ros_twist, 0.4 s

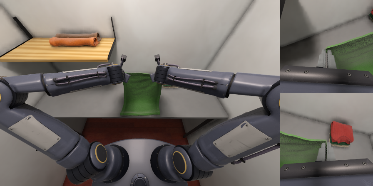R 514 -128 1059, 74 -14 -66, 13 -93 35, 3. L 515 116 1059, 75 5 -66, -25 -90 -35, 4. Base. Head 0 52. Camera 47 0 1468, 61 0 -79, 0 -100 0

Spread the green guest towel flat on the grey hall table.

right_twist: {linear: {x: 0.152, y: 0.003, z: -0.142}, angular: {x: -0.04, y: 0.03, z: -0.07}}
right_gripper: {position: 0.000}
left_twist: {linear: {x: 0.150, y: 0.000, z: -0.142}, angular: {x: 0.03, y: 0.02, z: 0.05}}
left_gripper: {position: 0.007}
cmd_vel: {linear: {x: 0.000, y: 0.000}, angular: {z: 0.000}}
head: {pan: 0.00, tilt: 0.00}
